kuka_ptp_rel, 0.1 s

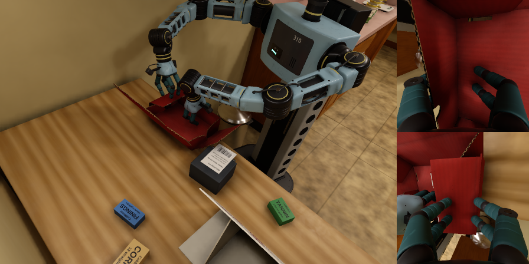R joints 86 45 -93 84 -74 75 -72, 519 -171 880, -7 33 -94, 29 -90 -33, 38, tips 18 -27 131, 19 27 131, -19 24 129, -19 -28 131. L joints 72 -1 -88 59 -87 87 77, 433 -67 805, -31 -10 -94, 90 29 -33, 44, tips 19 27 129, 19 -34 131, -19 -33 131, -19 25 130. Torso joints 653. Base. Camera 912 633 1541, -41 -58 -70, -87 48 11

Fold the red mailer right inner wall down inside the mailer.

R: PTP_REL {A1 0.00, A2 -0.03, A3 0.00, A4 -0.05, A5 0.01, A6 0.01, A7 -0.02}
R: GRIP(38.2)
L: PTP_REL {A1 0.00, A2 -0.02, A3 0.00, A4 -0.05, A5 0.01, A6 0.01, A7 -0.03}
L: GRIP(52.2)
